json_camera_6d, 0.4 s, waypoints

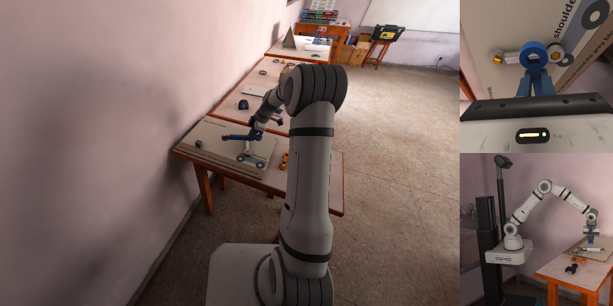R 103 -81 847, -34 62 70, -7 73 -68, 16. Base. Camera 657, 0 -69 -73
{"arm": {"position": [0.103, -0.081, 0.847], "rotation": [0.939, 0.280, 0.201, -0.072, 0.729, -0.681], "gripper": 0.016}, "base": [0.000, 0.000, 0.000]}

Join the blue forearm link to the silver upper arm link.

{"arm": {"position": [0.045, -0.109, 0.905], "rotation": [0.940, 0.222, 0.259, 0.012, 0.737, -0.675], "gripper": 0.000}, "base": [0.000, 0.000, 0.000]}
